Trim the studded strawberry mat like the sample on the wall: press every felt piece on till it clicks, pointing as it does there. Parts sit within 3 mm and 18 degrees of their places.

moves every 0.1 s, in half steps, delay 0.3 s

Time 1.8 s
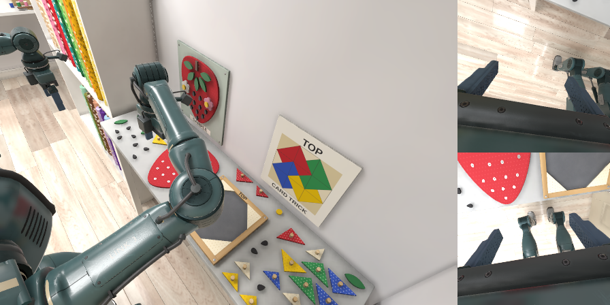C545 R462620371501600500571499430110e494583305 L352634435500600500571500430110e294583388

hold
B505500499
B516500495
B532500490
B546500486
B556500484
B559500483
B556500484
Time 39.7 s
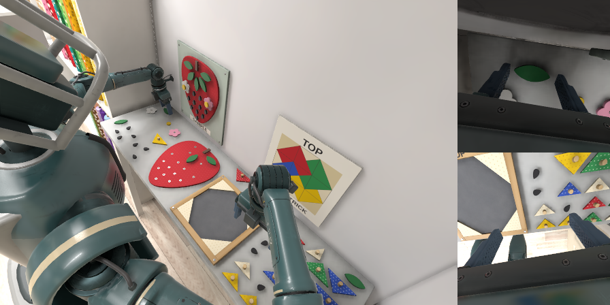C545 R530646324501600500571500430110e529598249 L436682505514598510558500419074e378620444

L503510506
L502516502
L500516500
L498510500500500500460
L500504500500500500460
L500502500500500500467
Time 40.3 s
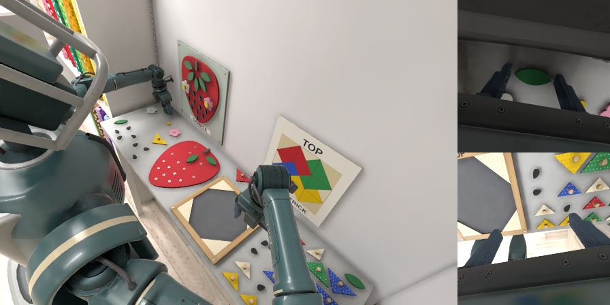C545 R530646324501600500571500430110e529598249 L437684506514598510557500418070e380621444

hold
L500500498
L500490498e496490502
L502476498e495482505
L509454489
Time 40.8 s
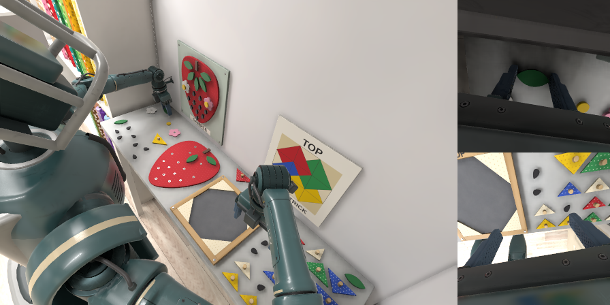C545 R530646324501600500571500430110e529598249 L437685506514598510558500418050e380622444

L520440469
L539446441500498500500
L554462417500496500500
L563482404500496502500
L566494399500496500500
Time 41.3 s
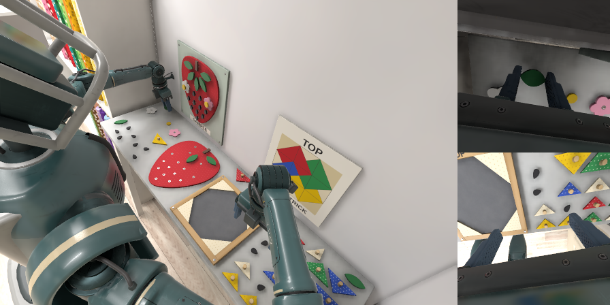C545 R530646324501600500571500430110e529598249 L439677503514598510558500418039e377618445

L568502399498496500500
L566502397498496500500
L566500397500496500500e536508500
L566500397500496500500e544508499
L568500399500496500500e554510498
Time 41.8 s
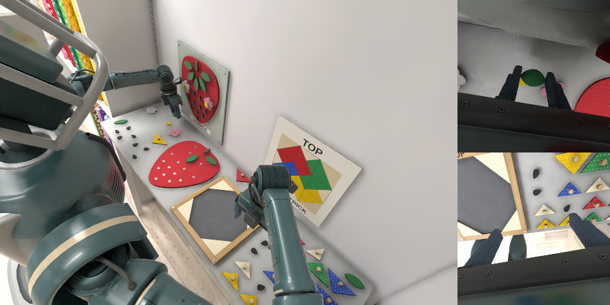C545 R530646324501600500571500430110e529598249 L455672478514598511561500420039e377619444

L567504401500496500500
L556504415
L544506432498498500500
L531508454
L519508472500498500500
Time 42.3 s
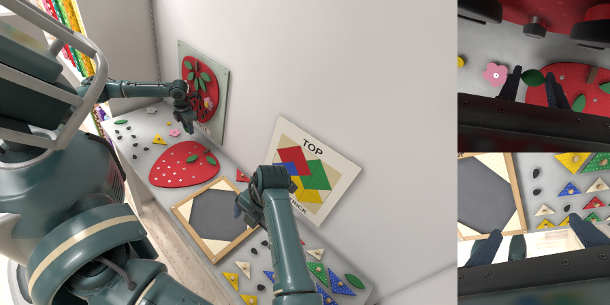C545 R530646324501600500571500430110e529598249 L472672452513598511563500423039e390622444

L508506487
hold
hold
hold
L502518502
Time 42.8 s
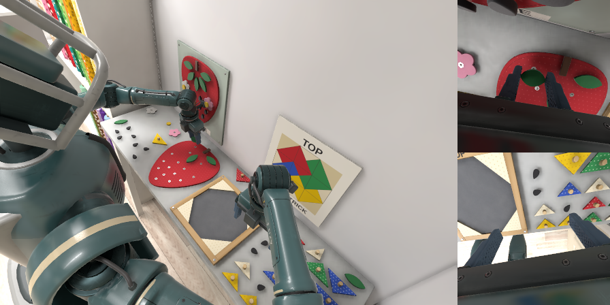C545 R530646324501600500571500430110e529598249 L479674440513598511565500424039e397625442

L504538502
L502544502
L500534502
L500524500
L500520500
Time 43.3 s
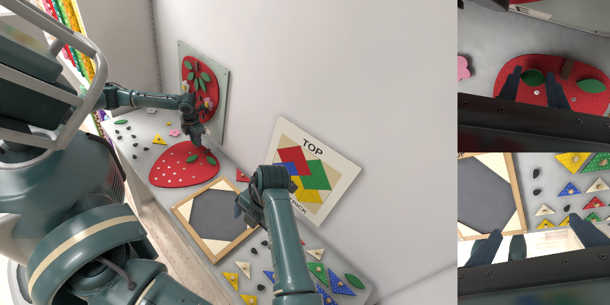C545 R530646324501600500571500430110e529598249 L480679440513599511565500424040e398626441

L500518500
L500524500
L500524500
L500522500500500502490
L500514500500500502490
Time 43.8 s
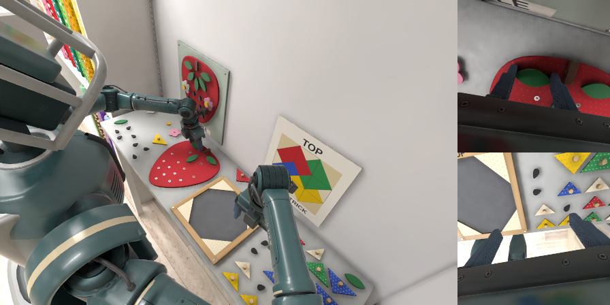C545 R530646323501600500571500430110e529598249 L480683441514598512565500424055e398628441

L500504500500500502510
L500502500
L502498498500500500500
hold
hold
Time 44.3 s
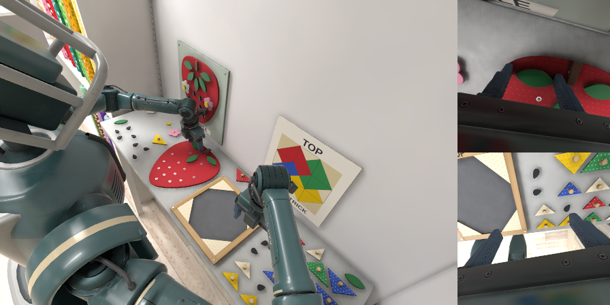C545 R530646324501600500571500430110e529598249 L480683441513598511564500424068e398628441

hold
hold
L500488500
L496472502
L479456509498502500500
L456452517498504502500e460468517
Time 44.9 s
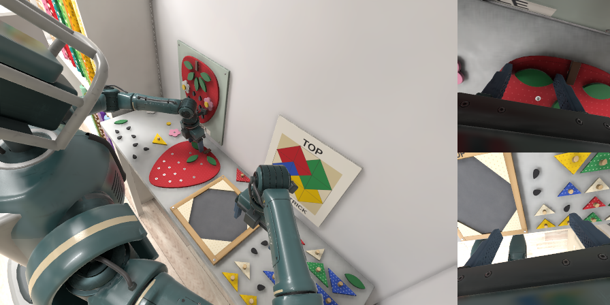C545 R530646324501600500571500430110e529598249 L480683440513598511565500424068e398628441

L425462529498506504500
L402476536497508504472
L388492542495510505500
L386498542495510505500
L388500542497510504500
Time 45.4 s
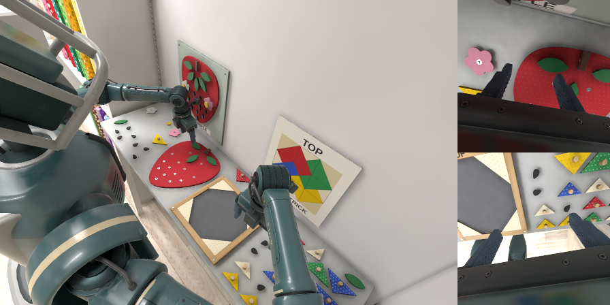C545 R530646324500600500571500430110e529598249 L468673445512599510562500422068e390623444

L388500542497510506500
L386500544497508506500
L386500544497508506500
L386502542497510506500
L386500542497510506500
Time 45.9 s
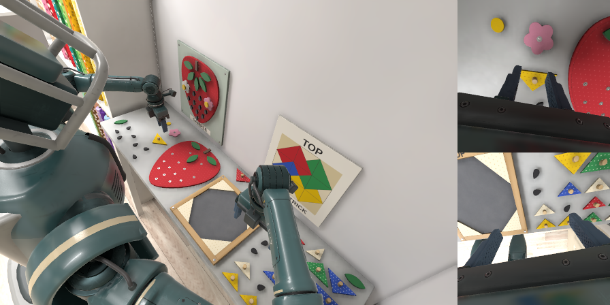C545 R530646324500600500571500430110e529598249 L439672456509599506555500416040e362616442

L386500544497510504500
L388502544497508504500
L386508544497508506500
L392518539497510506500
L413532533498508504500
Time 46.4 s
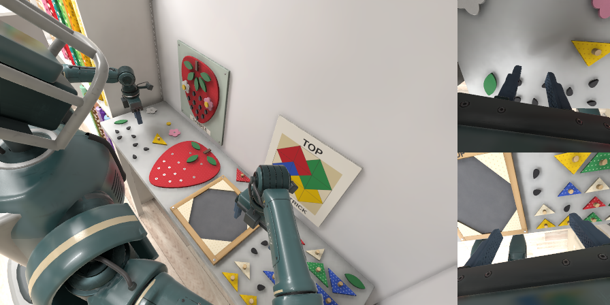C545 R530646324500600500571500430110e529598249 L409672467504600502547500412040e342606434

L438542524498506504500
L465538514
L487528506
L496516500
hold
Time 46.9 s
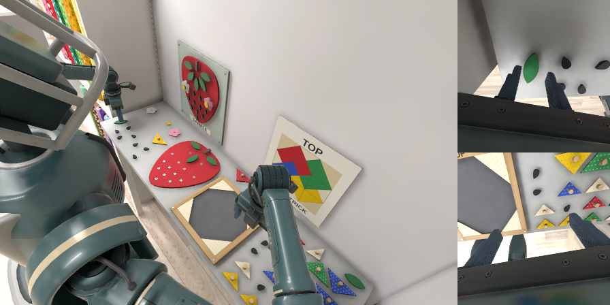C545 R530646324501600500571500430110e529598249 L387679476500600500542500409040e334599428

hold
hold
L500510498500498500495
L500518498500496500500
L500518498
L500512500
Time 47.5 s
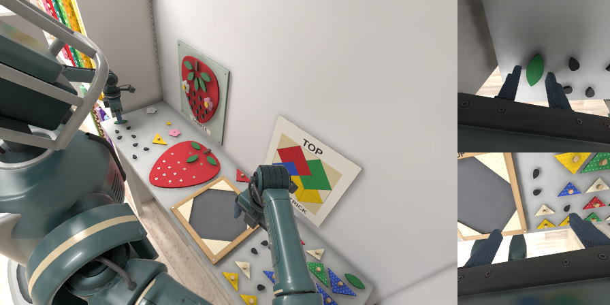C545 R530646324501600500571500430110e529598249 L386682476500600500541500409040e334599429

hold
hold
L500500500500500500473
hold
hold
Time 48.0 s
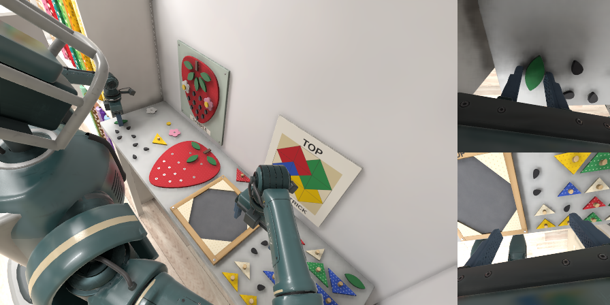C545 R530646324501600500571500430110e529598249 L385686476500600500543500410035e335600429

hold
L500498500
L500488500
L502474498
L515454492500502500500
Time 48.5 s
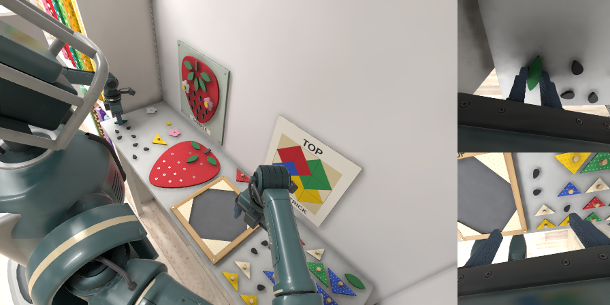C545 R530646324501600500571500430110e529598249 L385686476500600500543500410020e335600429

L532444484500506500500
L563450470500510500500
L586464459500514500500
L601482454500518500500
L605494451500518500500
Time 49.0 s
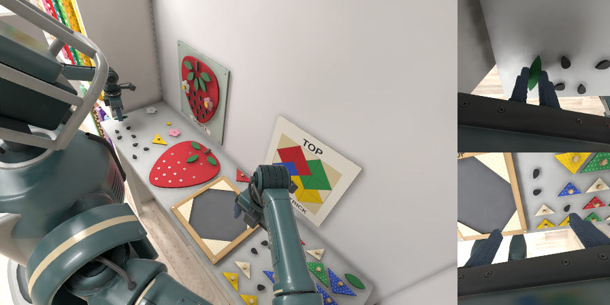C545 R530646324501600500571500430110e529598249 L389677474500600500541500409017e334599428

L607500451500518500500e561540537
L607500451500518500500
L607500451500518500500
L605502449500518500500
L605500451500518498500
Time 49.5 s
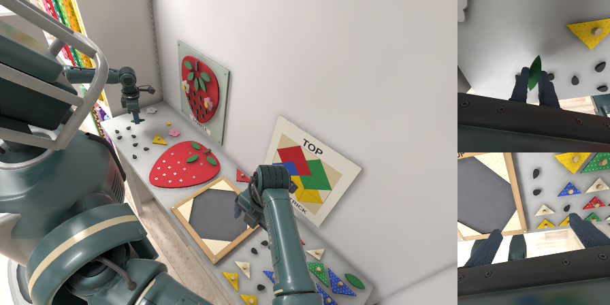C545 R530646324501600500571500430110e529598249 L414672462500600500528500404017e344607436

L605500451500518498500
L605500451500518500500e601526516
L605502451500516500500e606518511
L607500449500518500500
L603502449500518498500
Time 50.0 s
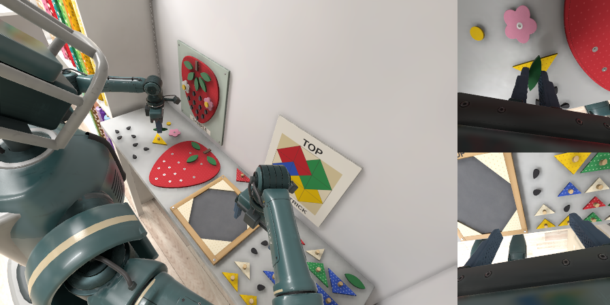C545 R530646324501600500571499430110e529598249 L442672449500600500511500401017e367618443

L588504457500516498500
L571504467500512498500
L548506478500508500500
L529508486
L513504494500502500500
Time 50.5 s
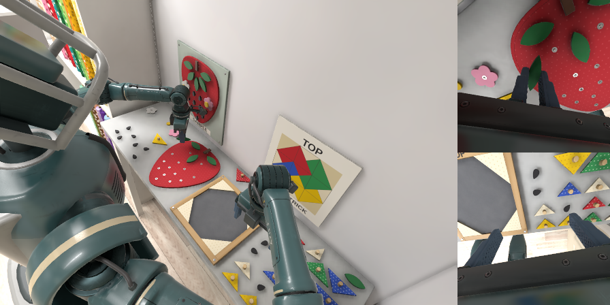C545 R530646324501600500571500430110e529598249 L468673437500600500496500400017e393622443

hold
hold
L500500498
L500504498
L497514490
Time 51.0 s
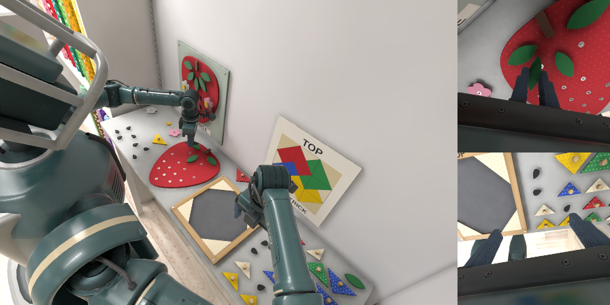C545 R530646324501600500571500430110e529598249 L475674434500600500492500400017e401624442

L494526483
L492532483
L495530489
L497524494
L500520496
L500518500
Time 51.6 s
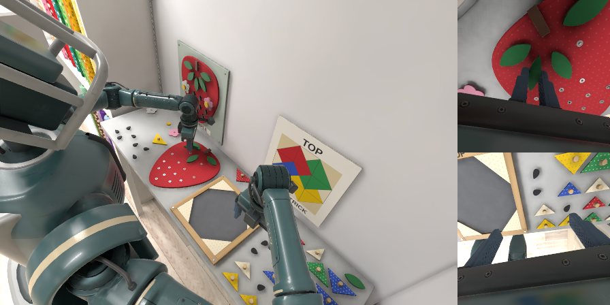C545 R530646324501600500571500430110e529598249 L474678431500600500492500400017e400626441

L500518500
L500518500
L500522500
L500524500
L500520502500500500495
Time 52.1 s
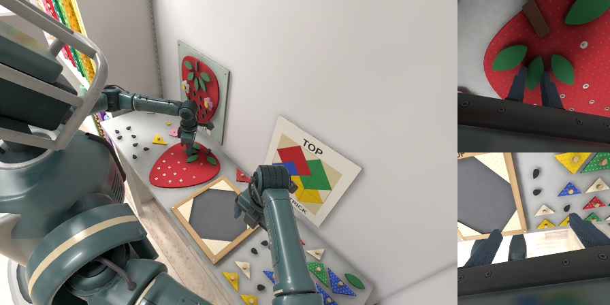C545 R530646324501600500571500430110e529598249 L474683430500600500492500400024e399628440

L500512502
L500504500500500502508
L500500500
L500496500
hold
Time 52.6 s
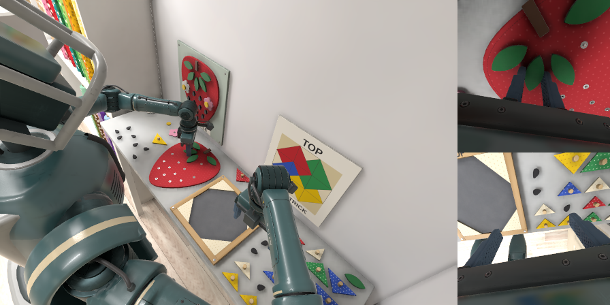C545 R530646323501600500571500430110e529598249 L474683430501600500492500400027e399628440

hold
hold
L500486500
L496472502
L484458520500494500500
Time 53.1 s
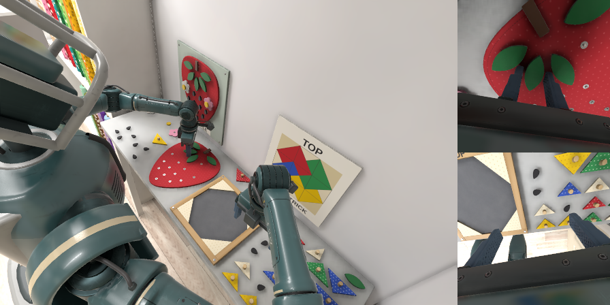C545 R530646324501600500571500430110e529598249 L474683430500600500492500400034e400628440

L469450542500488500500
L448460569500480500500
L432478587500476500532e427474515
L421494598500472500500e421474512
L421498600500472500500
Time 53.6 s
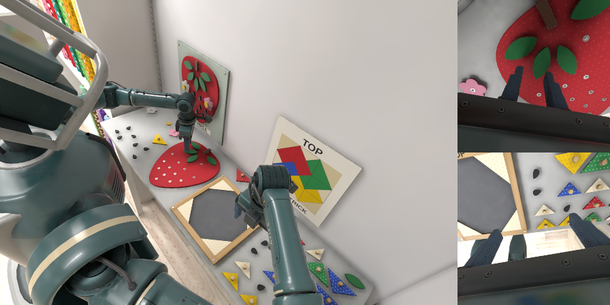C545 R530646324501600500571500430110e529598249 L471675434500600500496500400034e396625442

L421500600500472500500
L423500600500472500500
L421500600500472500500
L421500598500472500500
L421500600500472500500
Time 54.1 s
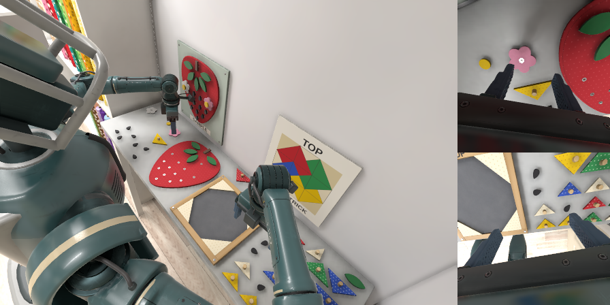C545 R530646324500600500571500430110e529598249 L451672459500600500520500402066e378619444

L423502600500472500500
L425508598500472500500
L425516596500472500500
L439530578502478500500
L456540556502484500500e514504502
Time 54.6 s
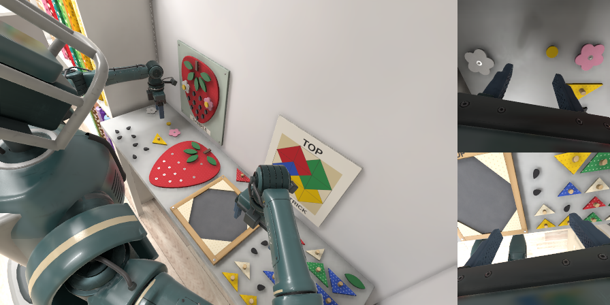C545 R530646324501600500571500430110e529598249 L431672485500600499544499410066e369616444

L478540531
L492530515502496500500
L498516504
hold
hold
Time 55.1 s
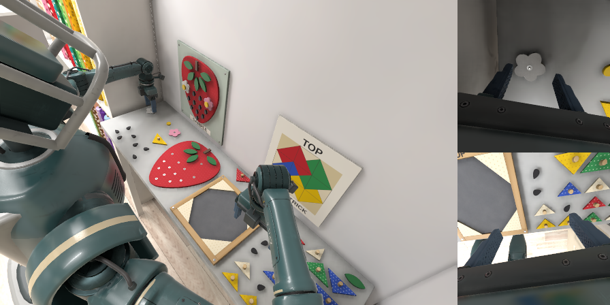C545 R530646324501600500571500430110e529598249 L417680503500600499559499419066e371617444

L500504502500500502496
L500508504
L502512504
L502514502
L500514500
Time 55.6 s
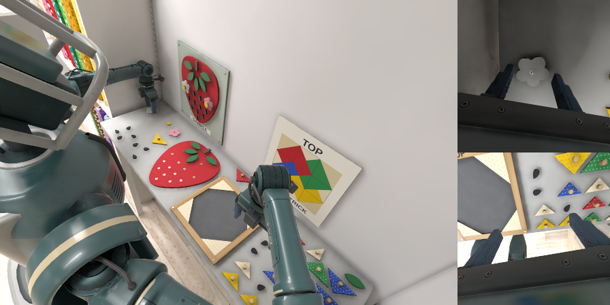C545 R530646324501600500571500430110e529598249 L416682504500600500560500420062e372618444

L500510500500500500461
L500506500
hold
hold
L500498500
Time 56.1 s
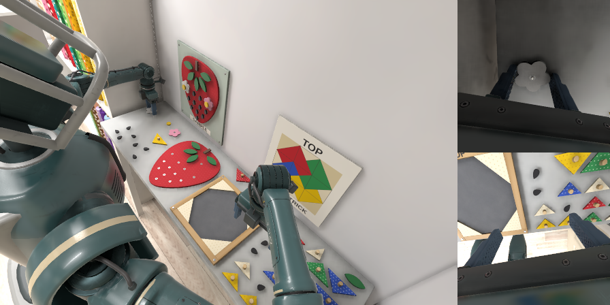C545 R530646324501600500571500430110e529598249 L417685504500600500560500420053e373619444

L500488500
L502474498500502498500
L510454483500506500500
L520440463500512500500
L540446433500524500500
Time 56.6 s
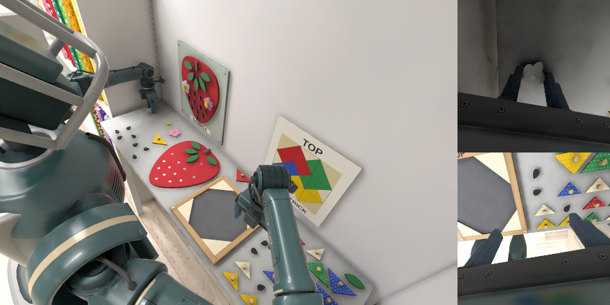C545 R530646324501600500571500430110e529598249 L417684504500600500559500420034e373619444

L556464409500532500500
L564484394500538500500
L565496389498538500500e494498499
L567502387498540500500
L567502389498540500500
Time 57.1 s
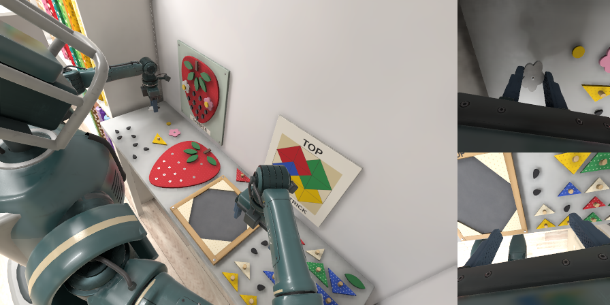C545 R530646324501600500571500430110e529598249 L426672488500600501543501410032e366616443

L567502387498540500500
L567502389500538500500
L569502389500538500500
L566502393500538500500
L557504405498534500500
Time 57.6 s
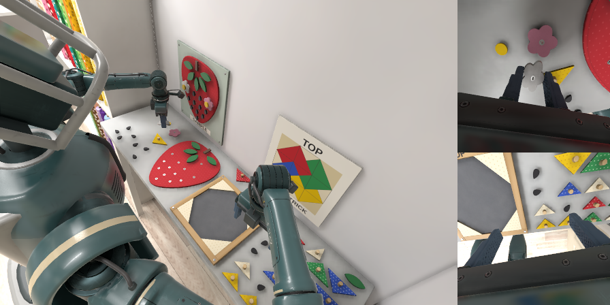C545 R530646324501600500571500430110e529598249 L443672459500600500509500400032e369617444

L545506424498526500500e550510500
L530506450500518500500
L519506470500512500500
L508504485
hold
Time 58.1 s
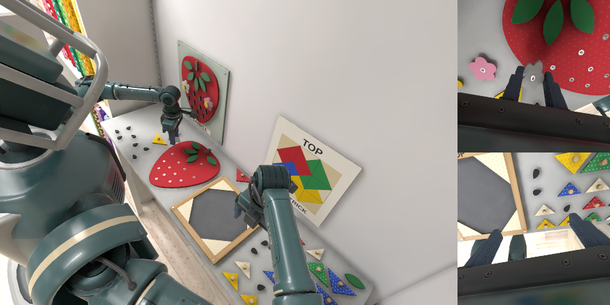C545 R530646324501600500571500430110e529598249 L458673435500600500480500402032e382622444

hold
L490514485
L480528470
L480534468
L487530479
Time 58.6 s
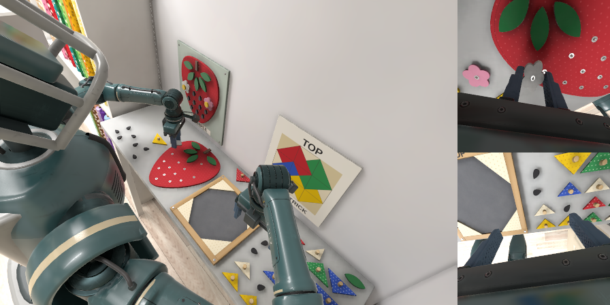C545 R530646324501600500571500430110e529598249 L459674432500600500476500403032e385623444

L495524491
L498520496
L500518498
L500518500
L500518500
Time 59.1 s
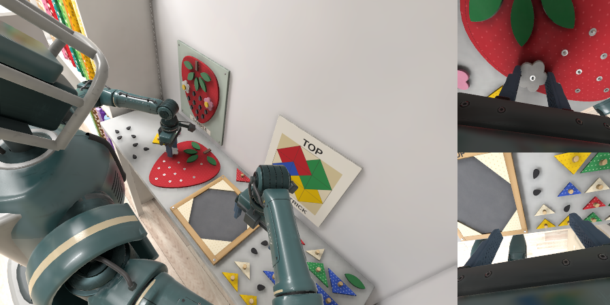C545 R530646324501600500571500430110e529598249 L456681426500600500476500403041e383626443

L500522500
L498524500
L500520502500500500490
L500512502500500502490
L500504502500500500509
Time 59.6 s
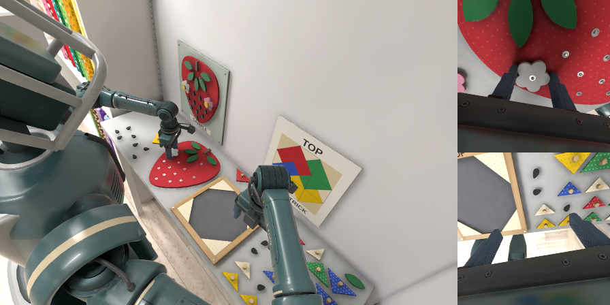C545 R530646323501600500571500430110e529598249 L456683426500600500476500403051e382627442

L500500502
hold
hold
L500498500
hold
hold
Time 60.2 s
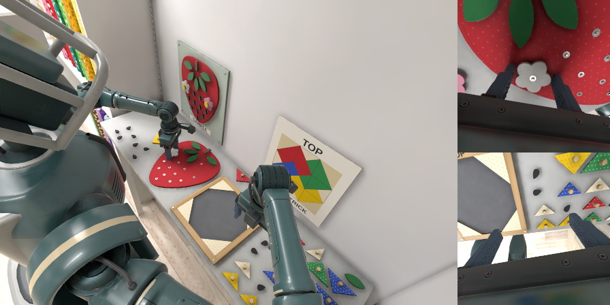C545 R530646324501600500571500430110e529598249 L456683426500600500476500403061e382627442

L500486500
L498472504500502500500
L497458523500512500500
L495452545500526500500
L491462578500544502500
L490478602500558502505
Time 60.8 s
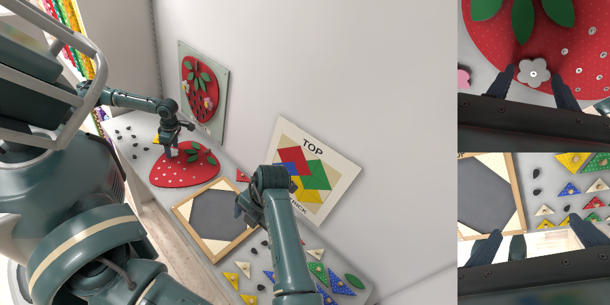C545 R530646324501600500571500430110e529598249 L455679427500600500475500403061e382626443

L487498612498564500500
L489514610498562500500
L491530590500552500500
L494540565502540500500
L496540535502522500500
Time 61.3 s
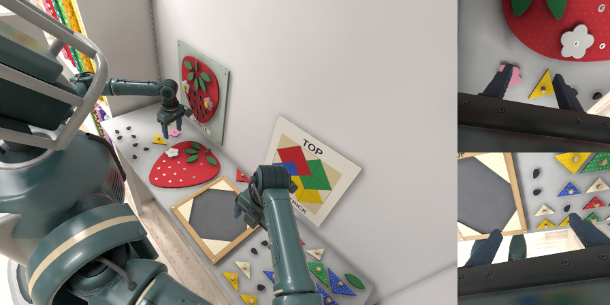C545 R530646324501600500571500430110e529598249 L453673450500600499435499424066e379619444

L498530516502510500500
L498516504
hold
L500502500
hold
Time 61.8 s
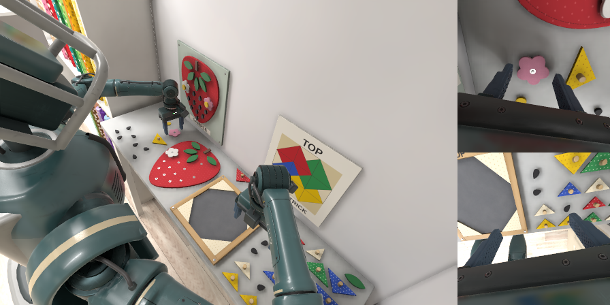C545 R530646324501600500571500430110e529598249 L452682462500600500418500442066e379621444

L500502500500500500496
L502510498e500498500
L502520498e504500500
L502518500
L500512500500500500461
L500506500
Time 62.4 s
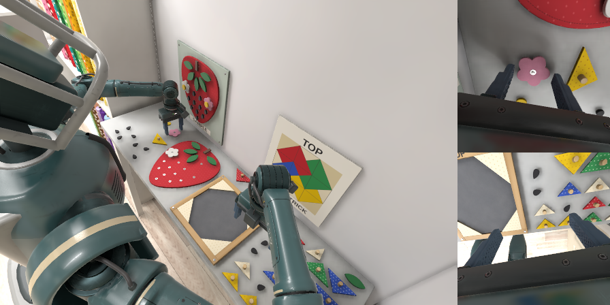C545 R530646324501600500571500430110e529598249 L452683462500600500418500442062e379621444

hold
hold
L500500500
L500488500
L502474496
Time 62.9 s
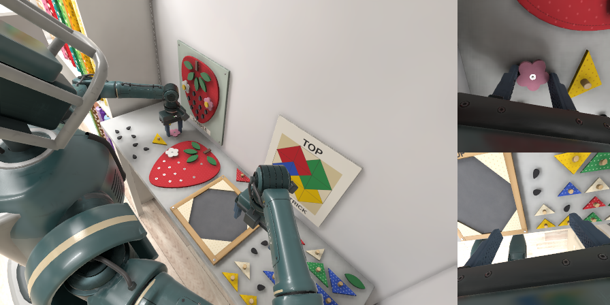C545 R530646324501600500571500430110e529598249 L452685462500600500418500442048e380621444

L510452483500494500500
L520440463500488500500
L538446433500478500500
L553466405500468500500
L561484390500462500500
